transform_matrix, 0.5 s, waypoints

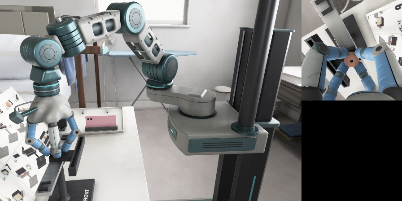R 531 261 192, 0 0 -100, 36 -93 0, 24, tips 0 -23 155, 22 0 156, 0 21 155, -21 0 156. Base. Camera 324 803 533, -9 -93 -35, -100 9 2
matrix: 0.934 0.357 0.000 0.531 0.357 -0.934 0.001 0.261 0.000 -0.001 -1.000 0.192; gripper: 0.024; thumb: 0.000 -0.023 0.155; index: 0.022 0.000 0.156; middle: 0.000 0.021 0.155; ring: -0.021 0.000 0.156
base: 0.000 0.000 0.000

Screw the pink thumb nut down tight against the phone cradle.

matrix: 0.881 0.474 0.000 0.531 0.474 -0.881 0.000 0.264 0.000 0.000 -1.000 0.194; gripper: 0.029; thumb: 0.000 -0.025 0.155; index: 0.024 0.000 0.156; middle: 0.000 0.023 0.155; ring: -0.023 0.000 0.156
